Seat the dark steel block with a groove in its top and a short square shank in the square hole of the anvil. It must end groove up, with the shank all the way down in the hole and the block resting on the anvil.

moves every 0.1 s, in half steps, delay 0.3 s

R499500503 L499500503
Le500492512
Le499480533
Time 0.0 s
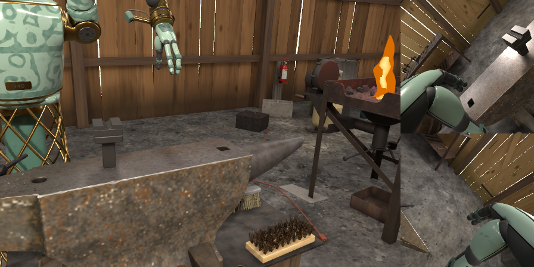C518 R359523368500600500549500413081t513490603i518589604m503590605e299484416 L479525471500600500451500587081t513510603i518411604m503411605e430455471

R500498504 Le500474547
Le500476551
Le502478555
L498502497t500499500i500501500
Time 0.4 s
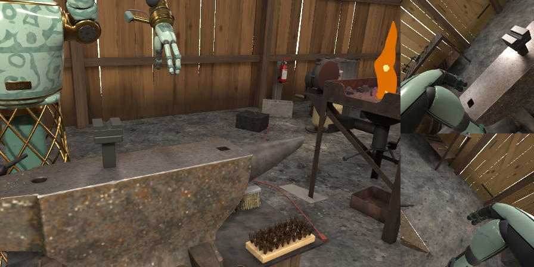C518 R359523368500600500549500413081t513490603i518589604m503590605e299484416 L479525470500600500451500587081t513510603i518411604m503411605e430452474

L491504482500502500500t500490503i500506502m500504501
L484508461500504500500t500497501i500503501m500503500e484510465
L472512442500506500500t500488502i500507502m500503500
L463516427498506501500t500480502i499513502m500506500
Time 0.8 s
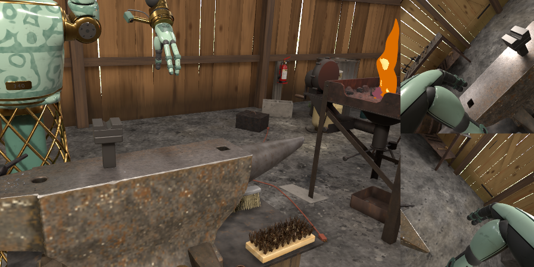C518 R359522369500600500549500413081t513490603i518589604m503590605e299484416 L478525470500600500451500587081t513510603i518412605m503411605e429448484

L458518418498506501500t500498501i500499500m500501500e468514466
L458518414498508501500t500494501i500501500m500504500e474510476
L457518412498508501500t500513498i501490498m500499500e487506489
L458518411498508501500e500502496
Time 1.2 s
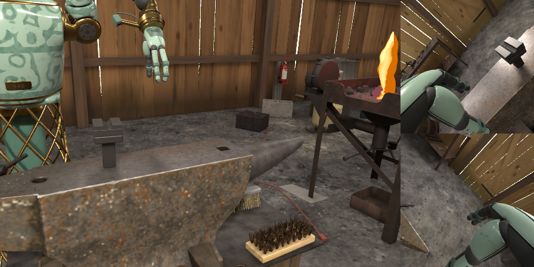C518 R359523368500600500549500413081t513490603i518589604m503590605e299484416 L472528455500600501455499589062t513494606i517424608m504416606e424450477

L458518411497508499500e513504495
R502500503 L460516414497508499500i500497499e520506490
L463514422498508501500e520512483
L471510436497506502500e516514481
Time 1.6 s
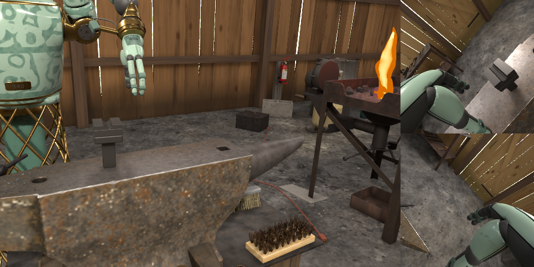C518 R359522368500600500549500413081t513490603i518589604m503590605e299484416 L462533435500600501460499592074t513503605i518417606m504416606e420452474

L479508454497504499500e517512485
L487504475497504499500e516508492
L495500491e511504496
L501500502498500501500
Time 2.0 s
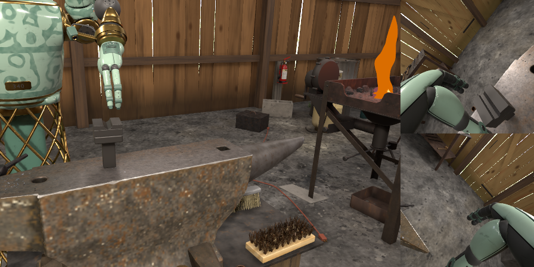C518 R359523368500600500549500413081t513490603i518589604m503590605e299484416 L455536419500600501465499594078t513506605i518415606m504416606e423453471

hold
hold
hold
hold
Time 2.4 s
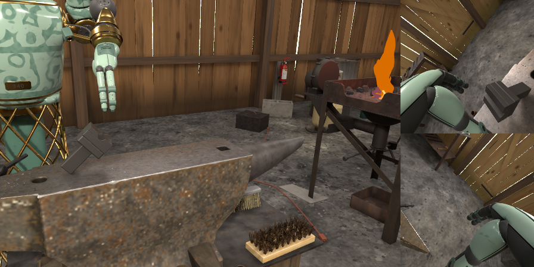C518 R359523368500600500549500413081t513490603i518589604m503590605e299484416 L454536417500600500466500594078t513506605i518415606m504416606e425454470

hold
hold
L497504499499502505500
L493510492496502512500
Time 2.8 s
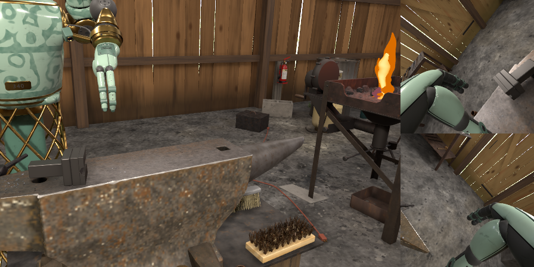C518 R359523368500600500549500413081t513490603i518589604m503590605e299484416 L454536417500600500466500594078t513506605i518415606m504416606e425454470

L491516485493502520500
L487520478492504526500
L484524473491504531500
L482524469488504535500
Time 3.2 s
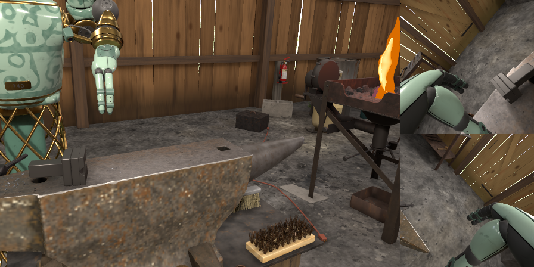C518 R359523368500600500549500413081t513490603i518589604m503590605e299484416 L453537415494600498467500594078t513506605i518415606m504416606e427455470

L480526467488506535500
L482526469487506533500
L483524471489504532500
L485520474490504529500
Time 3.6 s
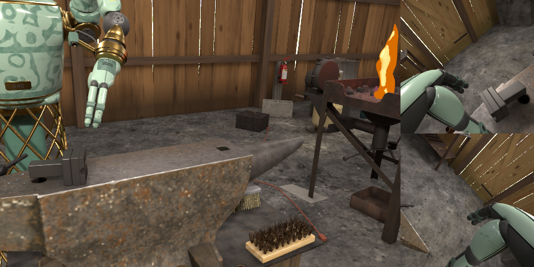C518 R359523368500600500549500413081t513490603i518589604m503590605e299484416 L448542407470595492470499596078t513506605i518415606m504416606e436460466

L487516482492504521500
L491512489495502515500
hold
hold
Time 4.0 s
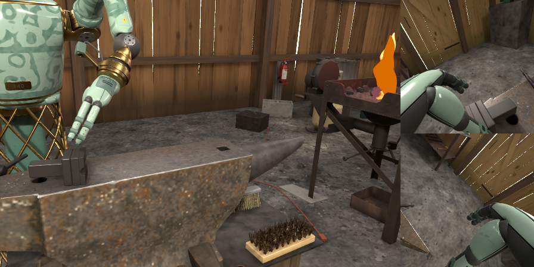C518 R359523368500600500549500413081t513490603i518589604m503590605e299484416 L444547400448585487474499597078t513506605i518415606m504416606e444470462

hold
hold
hold
L499500505
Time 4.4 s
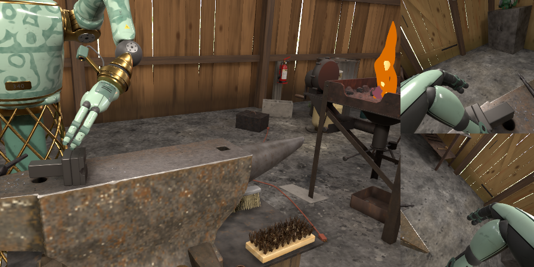C518 R359523368500600500549500413081t513490603i518589604m503590605e299484417 L443548399444582486475500597078t513506605i518415606m504416606e446473461

hold
hold
L500500504
hold
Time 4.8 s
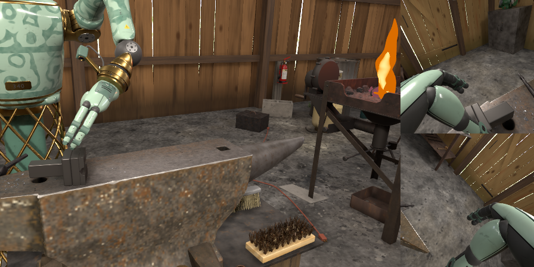C518 R359523368500600500549500413081t513490603i518589604m503590605e299484416 L443548399444582486475500597078t513506605i518415606m504416606e446473461

L500504504
L500518504
L499536503
L499554503
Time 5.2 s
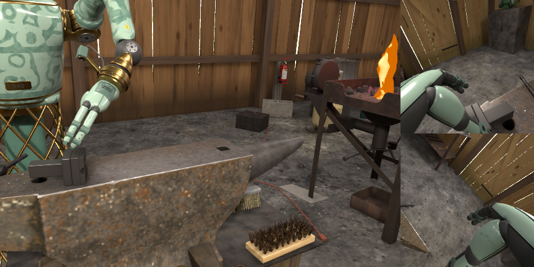C518 R359523368500600500549500413081t513490603i518589604m503590605e299484416 L443548399445582486475500597078t513506605i518415606m504416606e446473461

L499564503
L502554503
L500538504
L499518505
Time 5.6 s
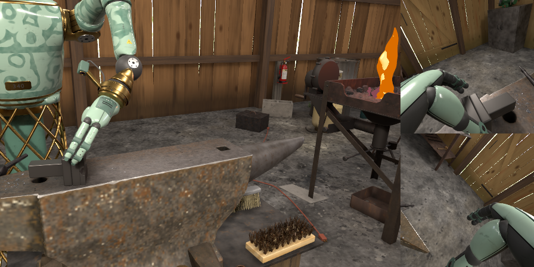C518 R359523368500600500549500413081t513490603i518589604m503590605e299484416 L443557399444582486475500597078t513506605i518415606m504416606e448479459

hold
L499500503
L499500503
Lt500496500i500503500m500503500
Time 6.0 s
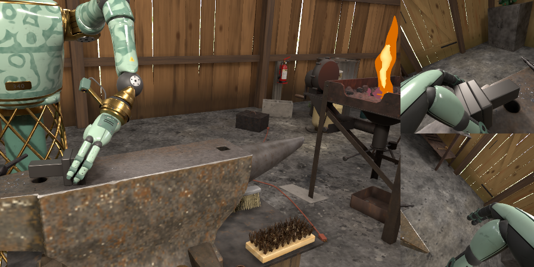C518 R359523368500600500549500413081t513490603i518589604m503590605e299484417 L443564399444582486475500597078t513506605i518415606m504416606e450486458

Li500504500m500504500
Lt500496500i500504500
Lt500497500i500503500m500504500
Lt500496500i500504500m500504500
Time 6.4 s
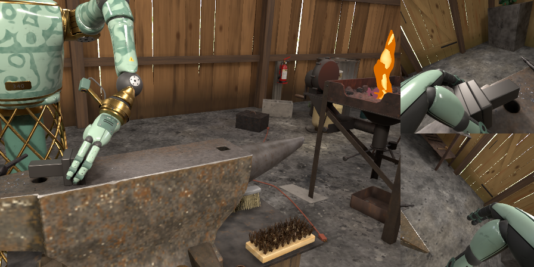C518 R359523368500600500549500413081t513490603i518589604m503590605e299484416 L443564399444582486475500597075t513504605i518417606m504417606e450486458

Lm500504500
Lt500497500i500503500m500505500
Lt500497500i500503500m500505500
Lt500497500i500504500m500505500
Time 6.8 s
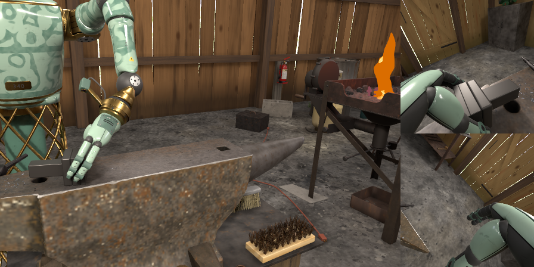C518 R359523368500600500549500413081t513490603i518589604m503590605e299484416 L443564399444582486475500597065t513500605i518422606m504422606e450486458

Lt500497500m500505500
Lt500497500i500503500m500505500
Lt500497500i500504500m500505500
Lt500502500m500500499
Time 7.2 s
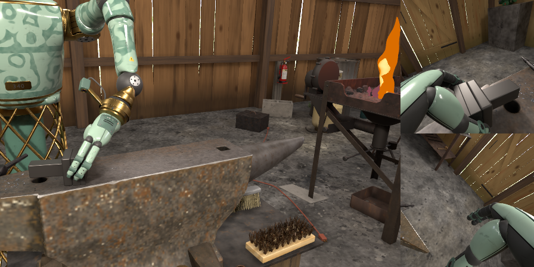C518 R359523368500600500549500413081t513490603i518589604m503590605e299484416 L443564399444582486475500597057t513496605i518426606m504427606e450486458

Li500504500
Lt500495500m500503499
Lt501479498i500512499m500508499
Lt502465494i499520497m500513498
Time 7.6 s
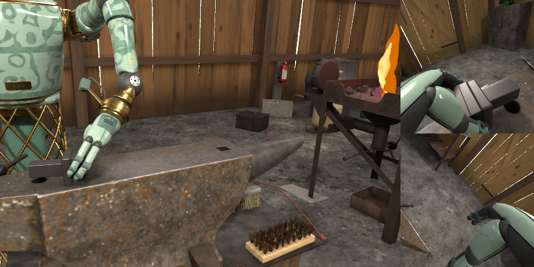C518 R359523368500600500549500413081t513490603i518589604m503590605e299484416 L443564399445582486475500597055t513496605i518429606m504429605e450486458

Lt503463491i499523495m500514497
Lt503463491i499525495m500516497
hold
hold
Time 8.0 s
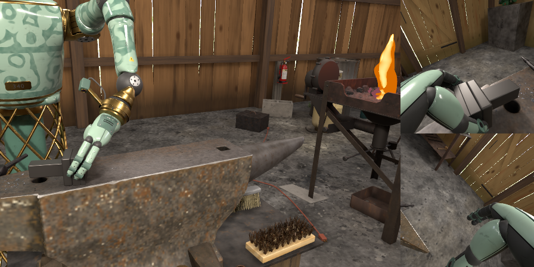C518 R359523368500600500549500413081t513490603i518589604m503590605e299484417 L443564399445582486475500597050t513493605i517430606m504430605e450486458

hold
hold
L500488504
L499474505
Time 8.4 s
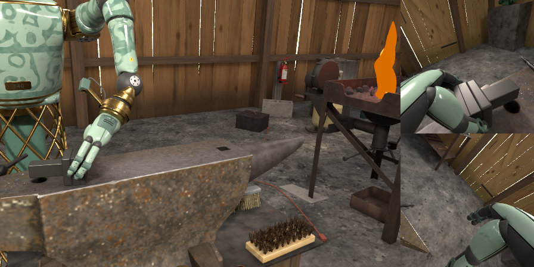C518 R359523368500600500549500413081t513490603i518589604m503590605e299484416 L443564399445582486475500597050t513493605i517431605m503430605e450486458

L492456502
L485442502
L475434501
L472426500
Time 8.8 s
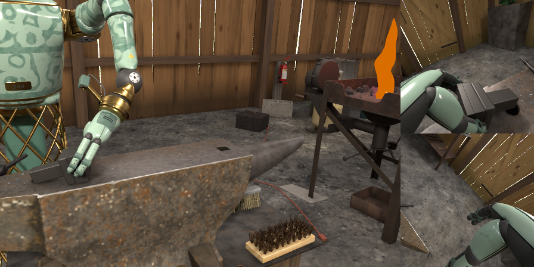C518 R360523368500600500549500413081t513490603i518589604m503590605e299484417 L443561399445582486475499597050t510493605i517431606m503430605e449484458

L486436504499498498500t508463490e482468509
L506452510500498496500e492478510
L530460524502496492500
L550460537506494487500
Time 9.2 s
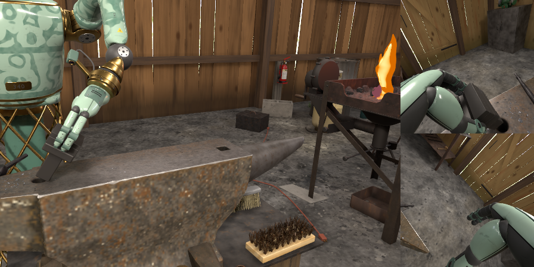C518 R359523368500600500549500413081t513490603i518589604m503590605e299484417 L438548398445583486475500597050t509493605i517431606m503430605e444473460

L565466550507492484500
L574474558505492485500
L580484559505494485500
L583492560507494484500
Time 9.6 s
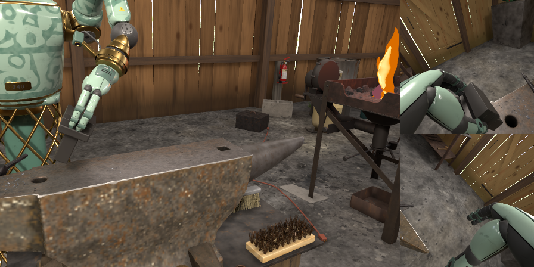C518 R360523368500600500549500413081t513490603i518589604m503590605e299484417 L446541403453587487471499596050t512493605i517431606m503431605e442465465

L584494559507492484500
L582494558507492484500e524508513
L582494558508494481500e527510514
L583494560508494481500e525512511
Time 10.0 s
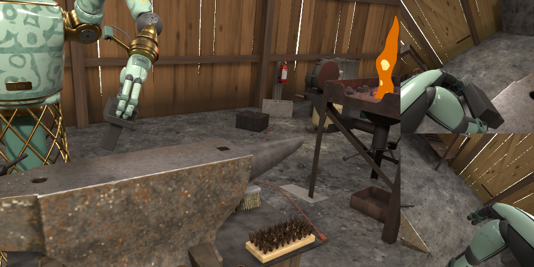C518 R360523368500600500549500413081t513490603i518589604m503590605e299484417 L464539415463592488466498594050t512493605i517431606m503431605e444462471

L581492561506492483500
L579492558506492483500
L580492555507494484500
L578492556509494483500
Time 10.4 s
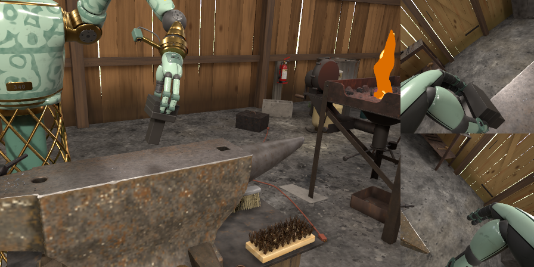C518 R360523368500600500549500413081t513490603i518589604m503590605e299484417 L483539428475597492461498592050t513493605i517431606m503431606e450462476

L574492554508492481500t502463490
L568492550506492483500
L556494543507494484500
L544496534507494484500e522520506
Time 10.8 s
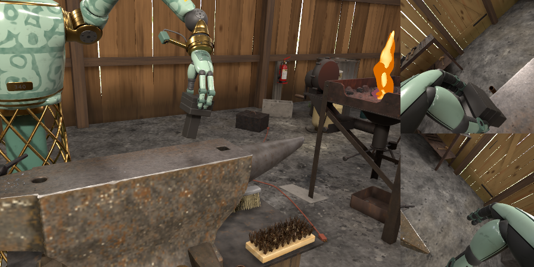C518 R360522368500600500549500413081t513490603i518589604m503590605e299484417 L502539440487599496456498590050t514493605i517431606m503431606e455465479

L530502524504496488500e522522506
L519506516e519524500
L507510512501498497500
L499512505
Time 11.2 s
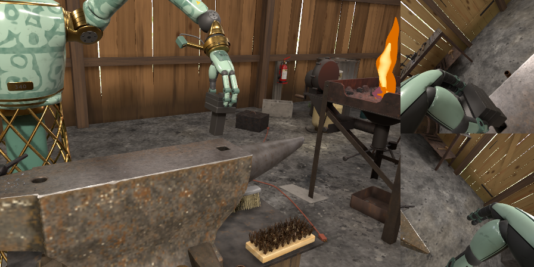C518 R360522368500600500549500413081t513490603i518589604m503590605e299484417 L515540448498600499451499587050t513493605i517431606m503431606e459468481

L495508503
L495502503
L494496501
L494494501t501463491m501515496
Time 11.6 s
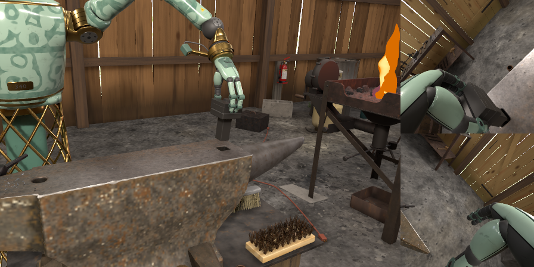C518 R360523368500600500549500413081t513490603i518589604m503590605e299484417 L517544450499600500451500587050t513493605i517431606m503431606e462471483

hold
hold
hold
hold
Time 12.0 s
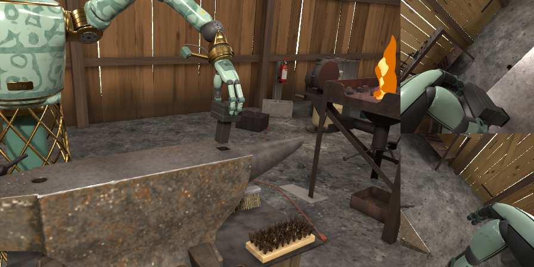C518 R360522368500600500549500413081t513490603i518589604m503590605e299484417 L517546450499600500451500587050t513493605i517431606m503431606e463472483

L492488502
L489488502
L489488502
hold
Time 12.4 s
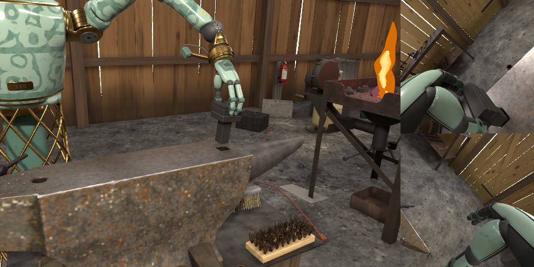C518 R360523368500600500549500413081t513490603i518589604m503590605e299484417 L517546450499600500451500587050t512493605i517431606m504431606e463472483

hold
hold
L499498503498502497500
L501504502495502496500
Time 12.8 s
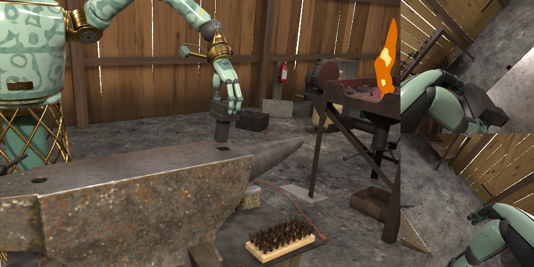C518 R360523368500600500549500413081t513490603i518589604m503590605e299484417 L517545450499600500451500587050t512493605i517431606m504431606e462471483

L501506502495502496500
L499504503496502498500
L495502503
L492502502
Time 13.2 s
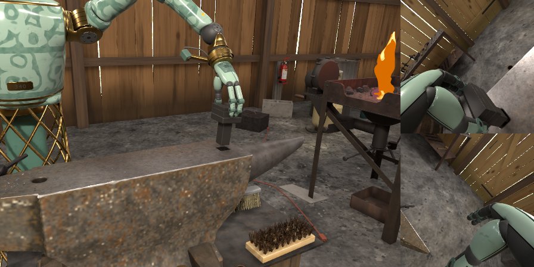C518 R360523368500600500549500413081t513490603i518589604m503590605e299484417 L518547450501600498452502587050t512493605i517431606m504431606e464473484

L494502501
L494502501
L495498503
L495494503
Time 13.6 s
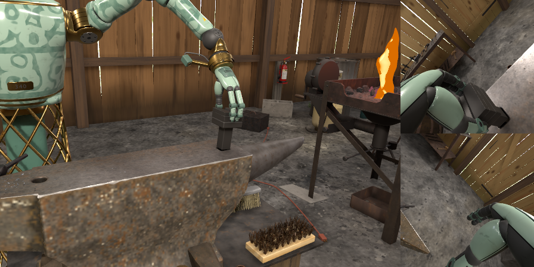C518 R360523368500600500549500413081t513490603i518589604m503590605e299484417 L518550450501600497452504588050t512493605i517431606m504431606e465474485

hold
hold
L489502502
L487516501
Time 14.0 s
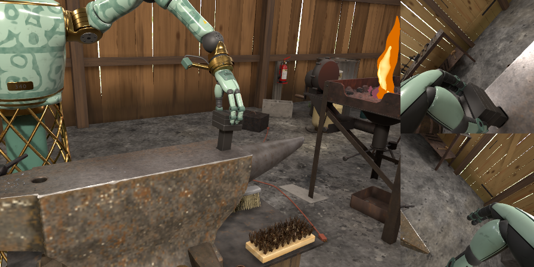C518 R360523368500600500549500413081t513490603i518589604m503590605e299484417 L518551450501600497452504588050t512493605i517431606m504431606e466476485

L486528499
L487534498
L488532500
L489526502
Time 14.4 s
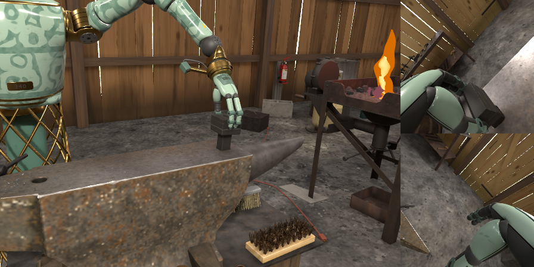C518 R360522368500600500549500413081t513490603i518589604m503590605e299484417 L517555449502600497452504588050t512493605i517431606m504431606e466477485

L491516501
L492506502
L492496502
hold
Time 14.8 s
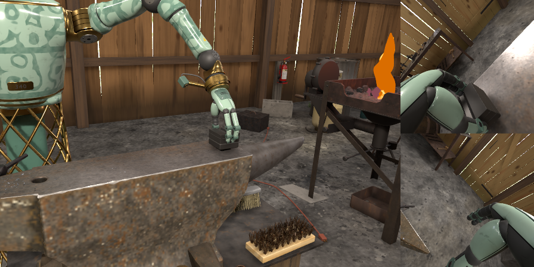C518 R360523368500600500549500413081t513490603i518589604m503590605e299484417 L516563449501600497452503588050t512493605i517431606m504431606e469482485

hold
hold
L495498503t501480498i500512499m500508498
Lt499500500i500500501m500501500
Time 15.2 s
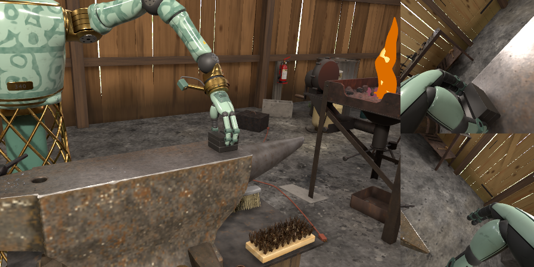C518 R360523368500600500549500413081t513490603i518589604m503590605e299484417 L516565449502600497452504588050t512493605i517431606m504431606e469483486

L495494503t500501500i500498500m500498500
L497492502t500502500i500497500m500497500
L497480502t500503500i500497500m500496500
L497464502t501507499i500493500m500493500
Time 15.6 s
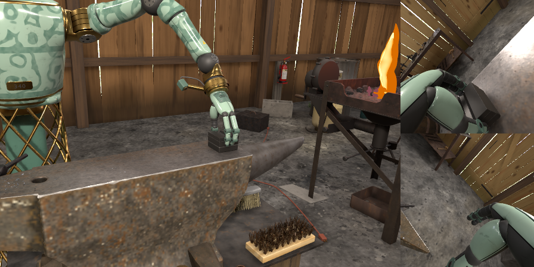C518 R360522369500600500549500413081t513490603i518589604m503590605e299484417 L516564449502600496452504588053t511495605i517430606m503430606e469484485

L495442503t501513499i500485499m500486500e483462499
L490422506t501514498m500484500
L473416514i500489498m500488499
L458420523t500503499
